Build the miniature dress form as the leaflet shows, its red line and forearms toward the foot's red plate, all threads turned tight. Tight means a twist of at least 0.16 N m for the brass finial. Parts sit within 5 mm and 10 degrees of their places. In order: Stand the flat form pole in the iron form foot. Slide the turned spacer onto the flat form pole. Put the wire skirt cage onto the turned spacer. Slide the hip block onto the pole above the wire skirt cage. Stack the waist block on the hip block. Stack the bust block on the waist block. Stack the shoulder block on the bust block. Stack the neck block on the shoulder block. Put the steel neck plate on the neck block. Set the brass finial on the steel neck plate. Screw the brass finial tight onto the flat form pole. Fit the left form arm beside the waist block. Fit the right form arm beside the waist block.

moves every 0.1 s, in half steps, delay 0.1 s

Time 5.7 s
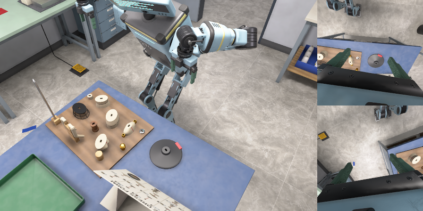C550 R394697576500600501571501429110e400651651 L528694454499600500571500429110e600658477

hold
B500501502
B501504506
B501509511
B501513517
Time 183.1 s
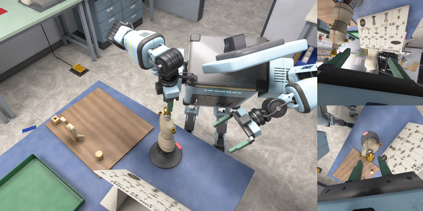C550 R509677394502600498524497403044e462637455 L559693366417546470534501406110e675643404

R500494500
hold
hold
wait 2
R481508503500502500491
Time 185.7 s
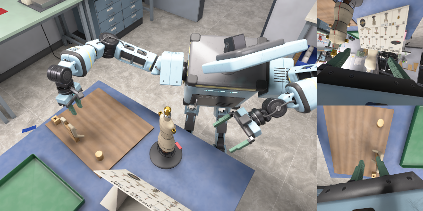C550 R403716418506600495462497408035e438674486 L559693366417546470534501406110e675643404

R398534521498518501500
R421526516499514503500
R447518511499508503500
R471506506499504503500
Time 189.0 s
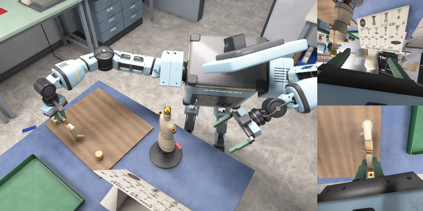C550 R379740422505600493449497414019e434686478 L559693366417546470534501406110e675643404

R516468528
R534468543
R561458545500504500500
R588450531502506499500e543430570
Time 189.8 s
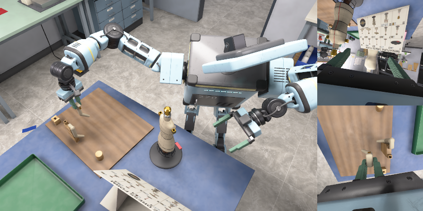C550 R403722430504600493444497417019e445665497 L559693366417546470534501406110e675643404

R612446474503510501500
R611446474503510501500
R612446474503508501500
R612446474502508499500e522468495
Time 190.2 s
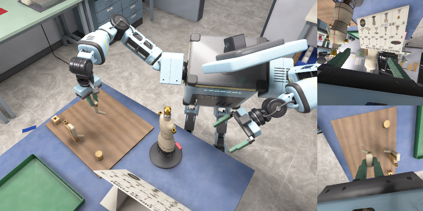C550 R427711425502600495438497421019e452656501 L559693366417546470534501406110e675643404

R612446474502510499500e507484492
R612444474500510500500e508480485
R612446474501508502500e504478473
R612446474503508501500e512470467
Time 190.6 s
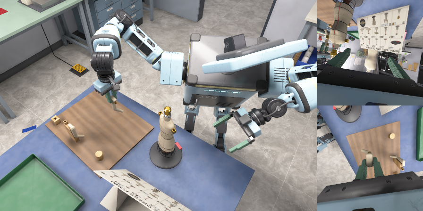C550 R451699420502600495433498426019e456650499 L559693366417546470534501406110e675643404

R612446474502510499500e512468458
R612446474502510499500e519462454
R612448474500508500500e522460451
R608458474502508499500e523462448
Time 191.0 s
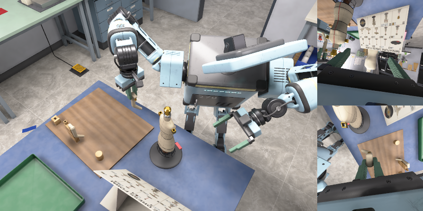C550 R475687415500600497428498431019e459643491 L559693366417546470534501406110e675643404

R588488479502506499500e513476455
R564524485499506498500e508486467
R534552492
R512564496
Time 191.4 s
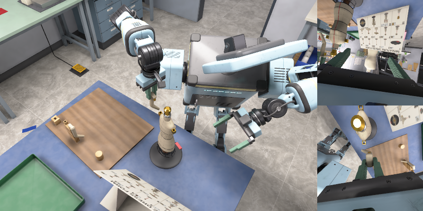C550 R494685411500600498424499435019e463636482 L559693366417546470534501406110e675643404

R502562499
R500548500
R500536500
R500528500
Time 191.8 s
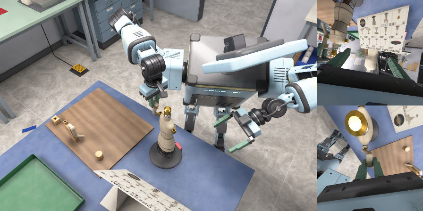C550 R495697411501600498424499435019e461638480 L559693366417546470534501406110e675643404

R499516498
hold
R500500500
hold
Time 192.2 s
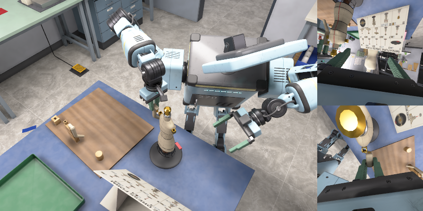C550 R495701411501600498424499435019e460639480 L559693366417546470534501406110e675643404

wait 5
R510502502
R517504502501500502500
R519506502
R513504500500502500500
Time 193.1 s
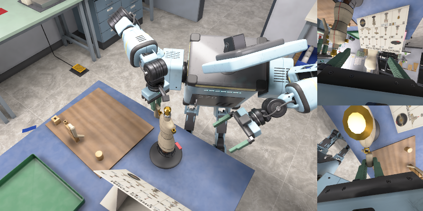C550 R498702411500600498424499435019e461637479 L559693366417546470534501406110e675643404

hold
hold
hold
hold
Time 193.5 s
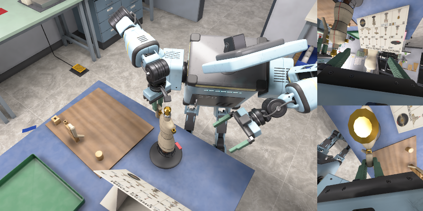C550 R499702411500600498423499436019e462636478 L559693366417546470534501406110e675643404

R500502500
hold
R500504500
R500506500
R500506500
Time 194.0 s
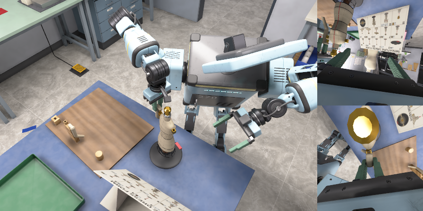C550 R499703411500600498423499436019e462637478 L559693366417546470534501406110e675643404

R500506500
R500508500
R500508500
R500506500
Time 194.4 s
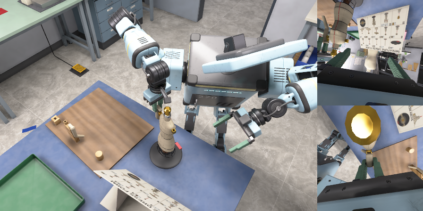C550 R499704411500600498423499436019e462637478 L559693366417546470534501406110e675643404

hold
hold
hold
R500510500e507494501
R501518502500500500515e509494500
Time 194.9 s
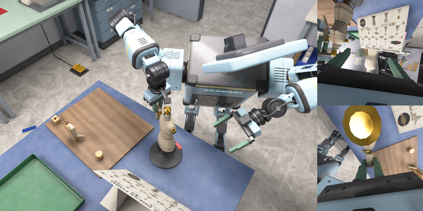C550 R499705411500600498423499436019e462637478 L559693366417546470534501406110e675643404

R501514502
R500504500
hold
hold
hold
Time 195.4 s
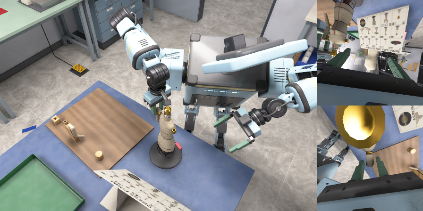C550 R499707411500600498423499436034e463636478 L559693366417546470534501406110e675643404

R500480500
R500458500500498500500
R491442500500490500500
R479440498500478500500
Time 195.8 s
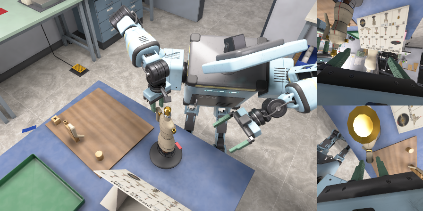C550 R498701411500600498424499435034e463636479 L559693366417546470534501406110e675643404

R453468497500456500500
R428504496499436498500
R415524497501426497500
R415528497500424500500
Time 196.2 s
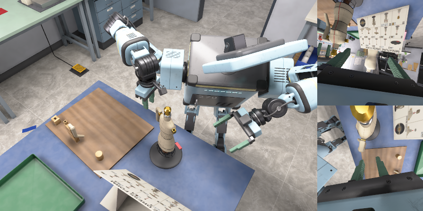C550 R487697410502600497453498412034e455644481 L559693366417546470534501406110e675643404

R418526497500424500500
R420524498500422500500
R419524499502422499500e463574499
R418526497502424499500e487534514
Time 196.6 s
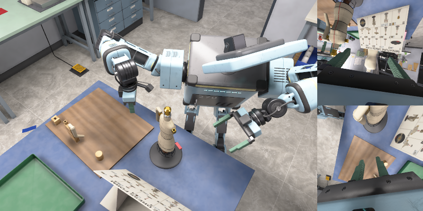C550 R470702410503600497508497400034e441664480 L559693366417546470534501406110e675643404

R419526497502424499500e505498522
R419524499500424500500e508490520
R417524500500424500500e505496513
R417524500501424502500e503498505
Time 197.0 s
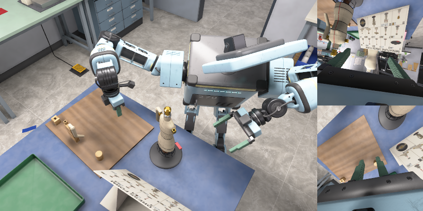C550 R452708409504600500560497420034e440668484 L559693366416546470534501406110e675643404

R416524498503424501500e498504496
R418522497503424501500e493512490
R418524497502422499500e494508489
R418524497501422502500e494510488
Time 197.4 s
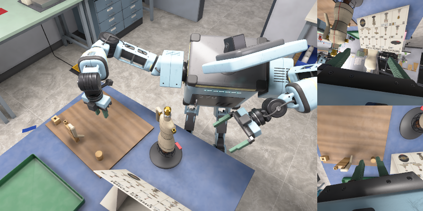C550 R434713409503600503594498466034e439670483 L559693366417546470534501406110e675643404

R418524497501424502500
R417524496501424502500
R415524497501424502500
R417524496502424504500
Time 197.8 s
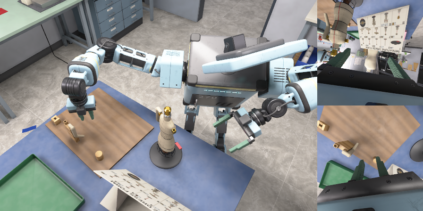C550 R416719408499600504598500522034e437675480 L559693366417546470534501406110e675643404

R421524496502426504500
R428520496502432504500
R444514495499448503500
R461510495499466503500
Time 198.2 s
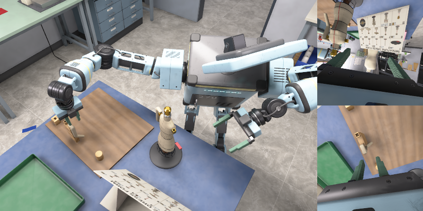C550 R400724408495600504574501567034e434681475 L559693366417546470534501406110e675643404

R480504497501482502500
R493500499
hold
R500500500498500501500
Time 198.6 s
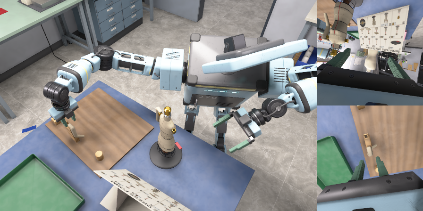C550 R397725407494600504566501575034e434681473 L559693366417546470534501406110e675643404

hold
hold
hold
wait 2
R499524503
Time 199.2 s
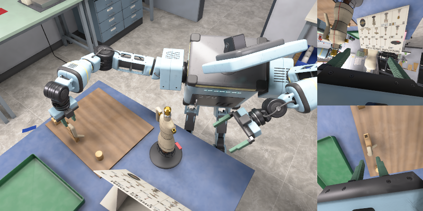C550 R397725407494600503566502575034e434682474 L559693366417546470534501406110e675643404

R497546504e496522509
R497560504e497516506
R497562504e498508505
R499558503
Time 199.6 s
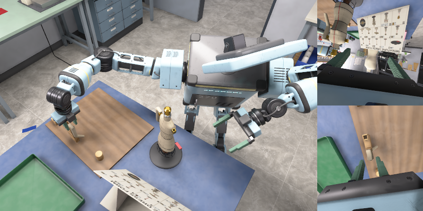C550 R396733408493600503566502575034e434685475 L559693366417546470534501406110e675643404

R498542501
R498524501
hold
hold
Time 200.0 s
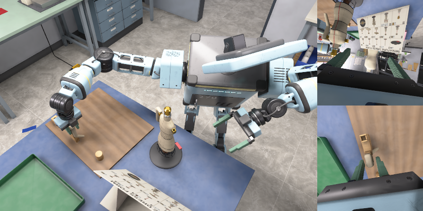C550 R396742408494600503565502576034e433686476 L559693366417546470534501406110e675643404

R500500500500500500466
hold
hold
hold
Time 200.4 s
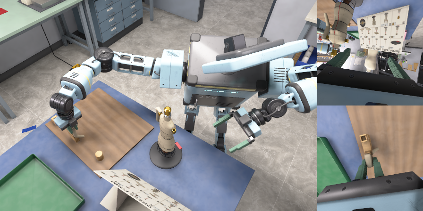C550 R396742408494600503565502576019e433686476 L559693366417546470534501406110e675643404

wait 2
R502488499
R502474499
R504468500
R511470503
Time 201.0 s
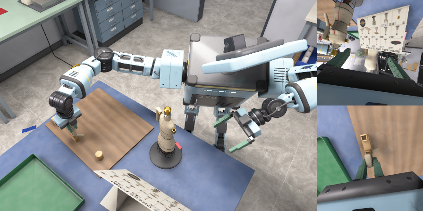C550 R396739408494600503565502576019e433686476 L559693366417546470534501406110e675643404

R529468517
R551464530500502500500
R574452518496508502500
R592442495492516502500
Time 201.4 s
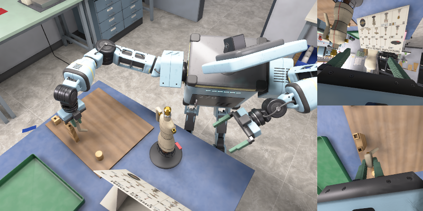C550 R404731412493600503566503575019e436678481 L559693366417546470534501406110e675643404

R596436468490520503500
R595434449491524505500e505476484
R593434441489524506500e505472466
R591432442488524504500e512458462
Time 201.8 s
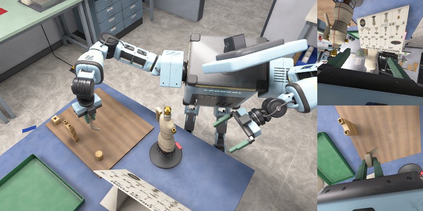C550 R425717404490599497577510563019e439671483 L559693366417546470534501406110e675643404

R592426443488524502500e523440461
R591424442487522500500e533428460
R591420442486518498500e541424461
R587418442485518497500
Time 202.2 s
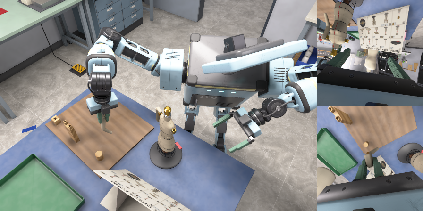C550 R444701393487599490586516548019e443658475 L559693366417546470534501406110e675642404

R583414443483516493500
R580410445482514491500
R578406446479512490500
R579408448481512490500e533468463
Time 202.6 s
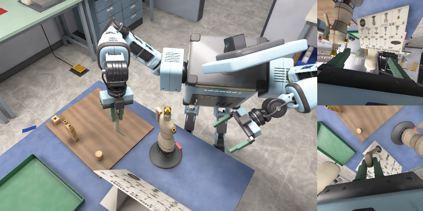C550 R461682381490597480592517535019e453644467 L559693366417546470534501406110e675643404

R587414451484510490500e524482451
R594428456488506490500e523486445
R607454467497498490500e525490440
R621482481507490492500e526494433
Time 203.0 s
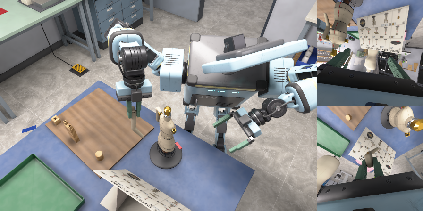C550 R480665372495595471595514528019e460638458 L559693366417546470534501406110e675643404

R620518497518482495500e524498433
R614544511526476498500e522506433
R602562519529474499500e521512435
R589570519527474500500e516520435
